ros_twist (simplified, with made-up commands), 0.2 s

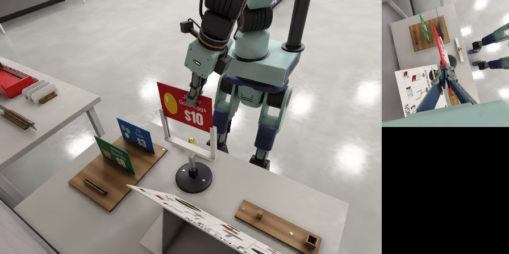R 496 32 1119, 0 -35 -94, -100 0 0, 1. Base. Camera 931 354 1513, -58 -46 -68, -55 83 -8

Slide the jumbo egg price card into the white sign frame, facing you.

twist: {linear: {x: 0.000, y: 0.005, z: -0.111}, angular: {x: 0.00, y: 0.00, z: 0.00}}
gripper: {position: 0.000}
cmd_vel: {linear: {x: 0.000, y: 0.000}, angular: {z: 0.00}}
